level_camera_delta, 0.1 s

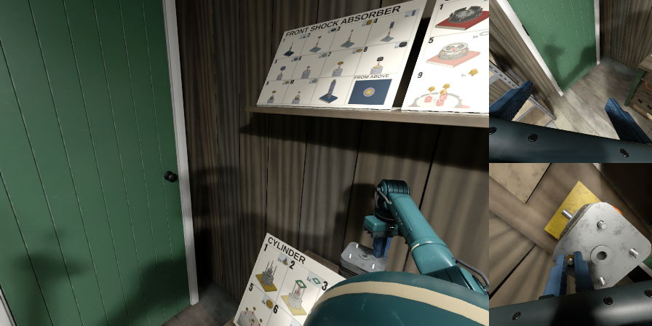R 419 462 566, 0 100 0, -99 0 -14, 12. L -468 195 -46, -20 53 83, 91 41 -5, 110. Base. Head -50 17. Camera 693, 0 29 96, 100 0 0

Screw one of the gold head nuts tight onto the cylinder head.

R501499500500500500515 L500500499 B500500500
